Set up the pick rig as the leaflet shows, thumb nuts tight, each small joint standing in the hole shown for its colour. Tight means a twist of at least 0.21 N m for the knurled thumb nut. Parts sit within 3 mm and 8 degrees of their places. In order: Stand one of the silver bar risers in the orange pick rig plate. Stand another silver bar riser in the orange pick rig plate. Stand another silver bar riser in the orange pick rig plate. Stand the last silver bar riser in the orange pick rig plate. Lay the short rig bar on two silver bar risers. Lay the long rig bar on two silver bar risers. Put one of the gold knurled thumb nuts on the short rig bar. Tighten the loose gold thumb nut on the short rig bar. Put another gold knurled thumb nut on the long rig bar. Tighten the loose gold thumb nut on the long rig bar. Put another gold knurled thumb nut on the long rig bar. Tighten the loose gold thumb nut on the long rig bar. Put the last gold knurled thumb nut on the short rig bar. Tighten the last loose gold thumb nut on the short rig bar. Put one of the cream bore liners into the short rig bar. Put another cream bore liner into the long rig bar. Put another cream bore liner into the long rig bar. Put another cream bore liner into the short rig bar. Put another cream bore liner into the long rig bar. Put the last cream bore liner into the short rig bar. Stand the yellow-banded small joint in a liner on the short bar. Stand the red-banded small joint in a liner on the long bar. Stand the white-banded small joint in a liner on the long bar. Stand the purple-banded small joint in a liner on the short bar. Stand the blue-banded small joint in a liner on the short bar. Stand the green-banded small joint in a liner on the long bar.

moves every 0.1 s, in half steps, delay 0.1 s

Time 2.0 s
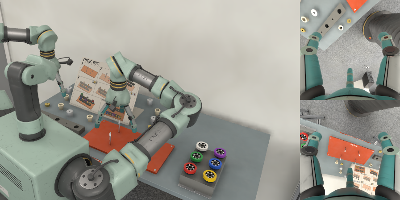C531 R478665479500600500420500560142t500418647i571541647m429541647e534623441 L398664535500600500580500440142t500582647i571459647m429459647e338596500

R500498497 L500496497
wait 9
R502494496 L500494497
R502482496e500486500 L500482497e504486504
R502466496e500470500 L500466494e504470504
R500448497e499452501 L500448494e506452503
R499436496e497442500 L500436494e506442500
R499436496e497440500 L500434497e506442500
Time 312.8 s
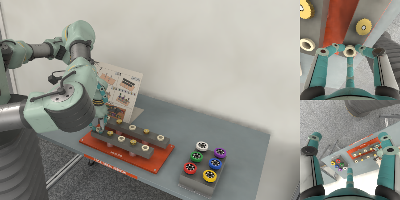C531 R451632454500600500493500600142t500418647i571541647m429541647e459590386 L449722540500600500545500411030t500523646i520489646m480489646e398634579

L497494497t500503500i503498500m497498500
L497480497500498500500e504486502
L499462499500494500500
L499440499500492500500t500502500i502499500m498498500
L497430500500490500500t500505500i504497500m496497500
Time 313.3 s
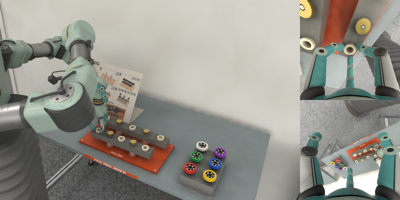C531 R451632454500600500493500600142t500418647i571541647m429541647e459590386 L449718540500600500547500412037t500526646i523487646m477487646e398631580

L497430497500490500500t500513500i511493500m489493500
L497442497500492500500t500514501i512493501m488493501
L499464499500494500500m490494500
L499482499
Lt500502500
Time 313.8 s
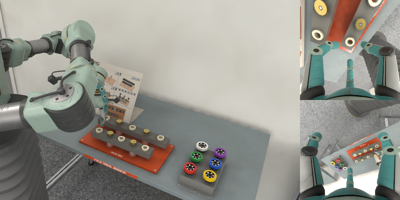C531 R451632454500600500493500600142t500418647i571541647m429541647e459590386 L449706540500600500552500415065t500541647i535480647m465480647e396627582

hold
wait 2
B503498501
B508494502
B514489504
B520484506
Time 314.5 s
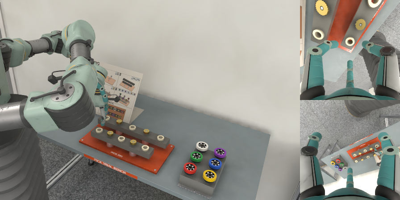C531 R452632454500600500492500600142t500418647i571541647m429541647e462590385 L450706540501600500553500415068t500542647i536479647m463479646e399627580

B526479508
B532475510
B538471512
B542468513
B546465514
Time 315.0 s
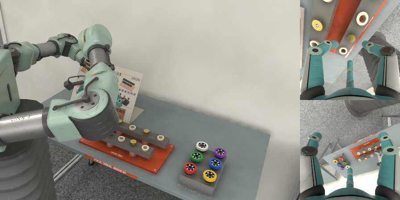C531 R468632446500600500489500599142t500418647i571541647m429541647e481590377 L464706532500600500555500417068t500542647i536479647m463479646e411627570

B550462515
B554459517
B556457517
B558456518
B559455518
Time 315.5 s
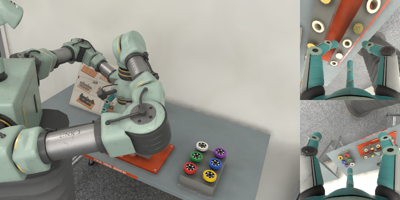C531 R496632435500600500484500599142t500418647i571541647m429541647e513590367 L486706520500600500560500420068t500542647i536479647m463479646e432627556

B560455519
B560455518
B559456518
B558456517
B556458517
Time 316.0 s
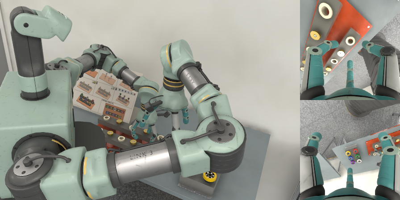C531 R527632424500600500477500597142t500418647i571541647m429541647e548590358 L512707509500600500565500424068t500542647i536479647m463479646e456627541

B553460516
B549462516
B545465514
B541468513
B537473511
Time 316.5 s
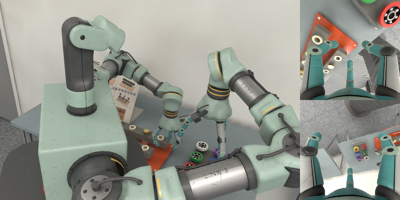C531 R552632417500600500473500596142t500418647i571541647m429541647e573590353 L533707501500600500568500427068t500542647i536479647m463479646e472627531

B531476510
B525481508
B519485506
B514490504
B507494502
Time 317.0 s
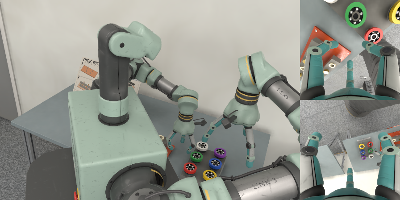C531 R570632413499600500469500595142t500418647i571541647m429541647e593590350 L548706496500600500571500429068t500542647i536479647m463479646e486627525

hold
hold
hold
hold
hold
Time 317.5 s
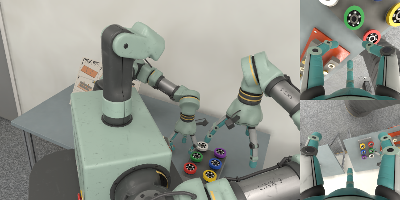C531 R570632413500600500469500595142t500418647i571541647m429541647e594590349 L548706496500600500571500430068t500542647i536479647m463479646e487627524

hold
hold
hold
hold
L508492485
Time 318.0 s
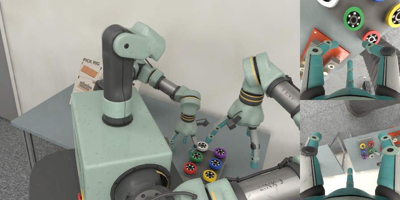C531 R570632413500600500469500595142t500418647i571541647m429541647e594590349 L548706496500600500571500429068t500542647i536479647m463479646e487627524

L524488470500498500500
L545482448500496500500
L558480436500494500500
L570476426500492500500
R499498496 L576476420500488500500
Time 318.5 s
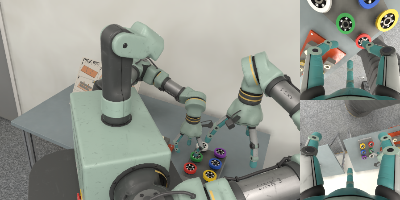C531 R570632413500600500469500595142t500418647i571541647m429541647e594590349 L556704488500600500573500431068t500542647i536479647m463479646e499628521

L581480416500482500500
L581490419501478499500
L571512430501480499500
L558534445500484500500
L534548466500490500500
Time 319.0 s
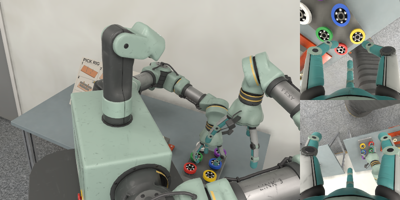C531 R570632413500600500469500595142t500418647i571541647m429541647e594590349 L573703472500600500581500441068t500542647i536479647m463479646e519632512

L515546484
L502530496
hold
hold
hold
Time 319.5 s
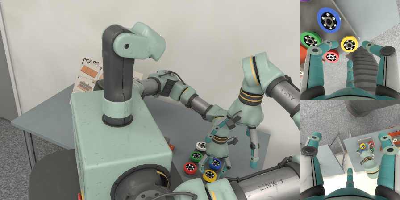C531 R570632413500600500469500595142t500418647i571541647m429541647e594590349 L576711469500600500583500444068t500542647i536479647m463479646e521636509

hold
hold
hold
hold
L497510500
L497524500
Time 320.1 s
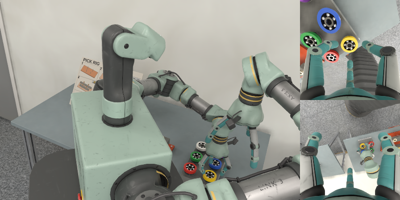C531 R570632413500600500469500595142t500418647i571541647m429541647e594590349 L577711469500600500583500444068t500542647i536479647m463479646e521636510

L497540500
L497544497t500496500i496502499m503502500
L497540497t500488500i490506499m510506500
L497530497t500488500i490506500m510506500
L497518497t500498500i498501500m502501500
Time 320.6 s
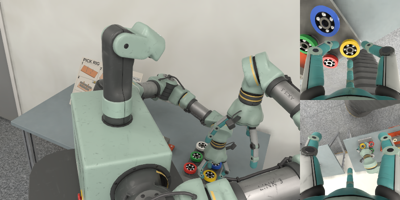C531 R570632413500600500469500595142t500418647i571541647m429541647e594590349 L576719470500600500583500444056t500535647i531482646m468482646e521641508

Lt500496498i493504498m506503498
Lt500491497i486508495m513507496
Lt500486495i483510493m516509494
Lt500487496
L497494497i484509494
L497474497
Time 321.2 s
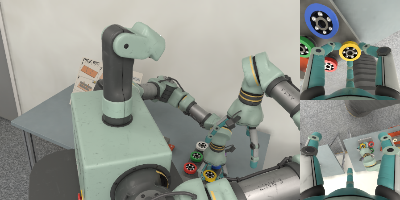C531 R570632413500600500469500595142t500418647i571541647m429541647e594590349 L576721470500600500583500444050t500533646i528484646m471483646e520642508

L499450499m514508495
L499412499
L494388500
L480372507
L461374519
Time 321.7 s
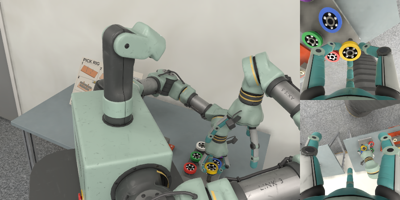C531 R570632413500600500469500595142t500418647i571541647m429541647e594590349 L576707470500600500583500444050t500533646i528484646m471484646e520636510

L432398538
L408428553500502500500
L391462564
L385480566i485510494
L382490566500502503500
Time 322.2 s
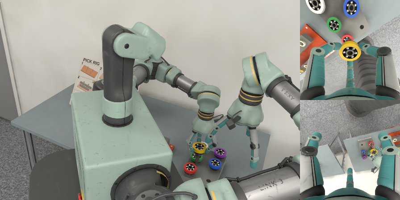C531 R570632413500600500469500595142t500418647i571541647m429541647e594590349 L559691480501600500582499443050t500533646i528484646m471484646e505624520

L382492566
L383492568501502501500
L382492566500502500500
R499498496 L382492566
L382492566500502500500
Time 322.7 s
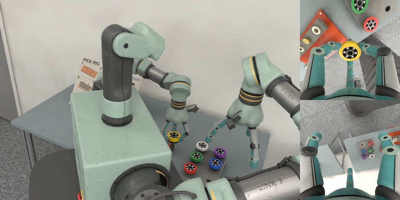C531 R570632413500600500469500595142t500418647i571541647m429541647e594590349 L531690496500600500581500442050t500533646i528484646m471483646e468619526

L388492567501502501500
L394492561
L413492549
L433494536
L461494519
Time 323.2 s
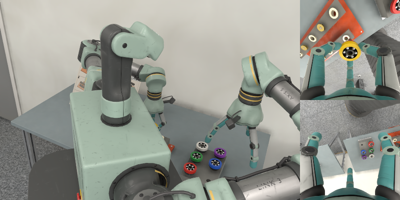C531 R570632413500600500469500595142t500418647i571541647m429541647e594590349 L510689509500600500581500441050t500533646i528484646m471483646e443613521

hold
hold
hold
hold
hold
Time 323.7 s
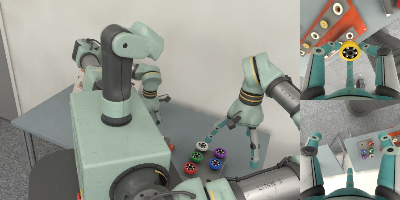C531 R571632413500600500469500595142t500418647i571541647m429541647e594590349 L508689510500600500581500441050t500533646i528484646m471483646e441612520

hold
Li485511494m514509495
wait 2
L499510499
L499526499
L496542498
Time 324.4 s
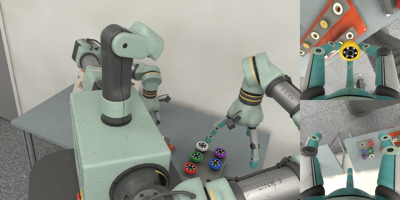C531 R570632413500600500469500595142t500418647i571541647m429541647e594590349 L508690510500600500581500441050t500533646i528484646m471484646e441612520

L496546498
L496542498
L497534497
L499526496
L499520496
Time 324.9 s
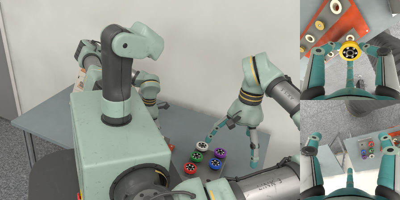C531 R570632413500600500469500595142t500418647i571541647m429541647e594590349 L508700511500600500581500441050t500533646i528484646m471484646e443614521

L497516497
L497514497
hold
hold
hold
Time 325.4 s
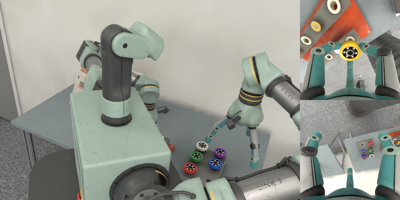C531 R570632413500600500469500595142t500418647i571541647m429541647e594590349 L508705511500600500581500441050t500533646i528484646m471484646e445615522

hold
L499514496
L499532496
L497546497
L499542499
L499528499
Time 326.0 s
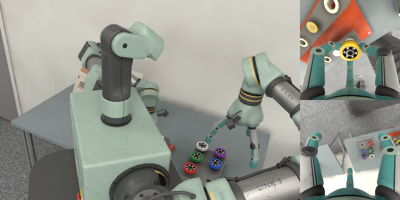C531 R570632413500600500469500595142t500418647i571541647m429541647e594590349 L508711511500600500581500441050t500533646i528484646m471484646e448617523

L499518496t500491498i488508496m510507497
L497506497t500497499i496503499m504502499
L497502497t500501500i501500500m499500500
Lt500502500i502499500m498499500
L499496499t500503500i503499500m497498500
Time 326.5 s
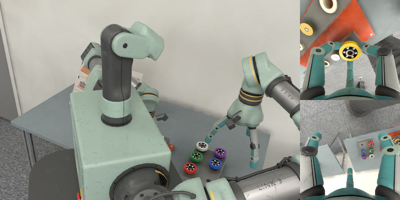C531 R570632413500600500469500595142t500418647i571541647m429541647e594590349 L508715511500600501581500441053t500535646i530484646m470483646e450617523

L500478497t500504500i503498500m497498500
L503456494m497498500
L519436483t500505500i505497500m496497500
L541428465i504497500
L571434447500498500500
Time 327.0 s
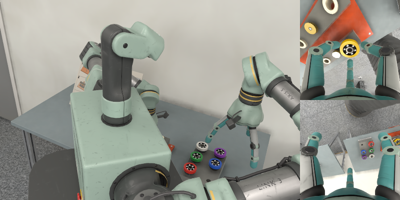C531 R570632413500600500469500595142t500418647i571541647m429541647e594590349 L509708510500600501581500441063t500540646i534481646m466480646e449616523

L590450435
L601468430500496500500e614524518
L606480429e630522512
L606488429
L607494428500498500500m499500500
